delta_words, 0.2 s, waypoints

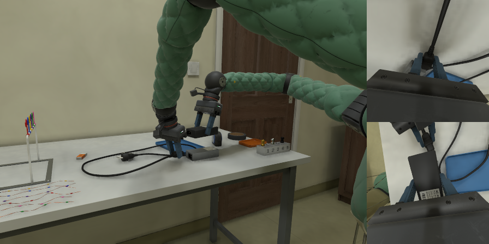R 77 199 949, -27 94 -22, -63 0 78, 58. L -28 279 886, 19 95 24, -78 0 63, 27. Camera 314, 0 17 99, 100 0 0

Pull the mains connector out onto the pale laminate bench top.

R up 1 close 10 L down 16 near 1 tipaway 0 close 26
